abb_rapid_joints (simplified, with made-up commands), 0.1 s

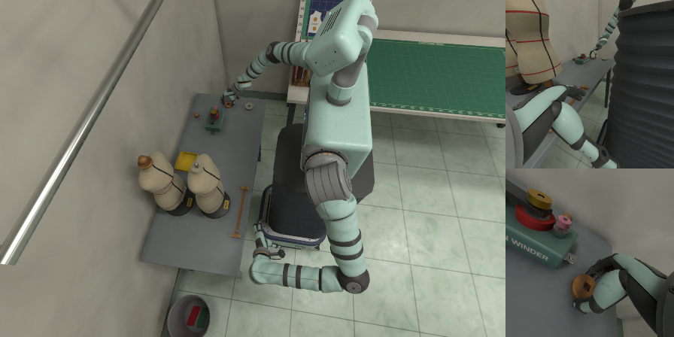R joints 48 53 -104 46 -116 -7 -113, 495 -463 14, 4 17 -98, 98 -21 0, 43, tips 12 12 104, 18 67 105, 3 68 105. L joints -31 41 5 108 123 -92 -17, 143 295 128, -46 -49 -75, -73 68 0, 81, tips 12 24 95, 18 -102 96, 3 -102 98. Torso joints 327. Base. Camera 155 519 1134, 10 -45 -89, -99 -16 -2
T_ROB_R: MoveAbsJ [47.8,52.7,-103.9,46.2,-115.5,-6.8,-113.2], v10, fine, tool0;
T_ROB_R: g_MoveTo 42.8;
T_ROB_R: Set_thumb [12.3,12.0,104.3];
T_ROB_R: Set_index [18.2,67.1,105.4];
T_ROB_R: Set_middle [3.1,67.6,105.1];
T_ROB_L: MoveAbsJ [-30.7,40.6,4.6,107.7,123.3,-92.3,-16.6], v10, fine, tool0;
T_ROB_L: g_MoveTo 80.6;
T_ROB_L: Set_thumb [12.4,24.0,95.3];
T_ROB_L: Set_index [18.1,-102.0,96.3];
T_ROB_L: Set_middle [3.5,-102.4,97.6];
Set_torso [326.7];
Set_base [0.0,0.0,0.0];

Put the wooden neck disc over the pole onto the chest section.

T_ROB_R: MoveAbsJ [46.8,55.7,-98.8,50.6,-116.3,-3.4,-118.2], v300, fine, tool0;
T_ROB_R: g_MoveTo 28.2;
T_ROB_R: Set_thumb [13.6,31.9,100.6];
T_ROB_R: Set_index [17.7,53.3,103.4];
T_ROB_R: Set_middle [3.3,60.1,104.0];
T_ROB_L: Set_thumb [11.8,24.3,95.6];
T_ROB_L: Set_index [17.9,-101.7,95.5];
T_ROB_L: Set_middle [3.5,-102.6,97.8];
Set_base [0.1,0.1,0.0];
